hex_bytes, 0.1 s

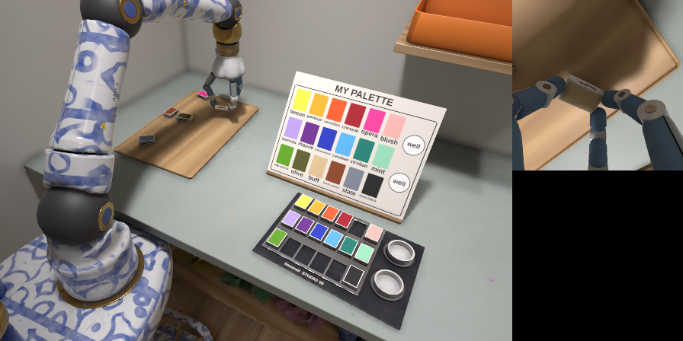R -60 486 880, 1 100 1, 99 -1 -17, 31, tips 0 -45 147, 11 7 147, -11 7 147. Base. Camera 540, 2 64 77, 100 -4 0

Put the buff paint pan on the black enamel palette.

6DF8627FD7FD803756E2D800800800800800800800800800800800800
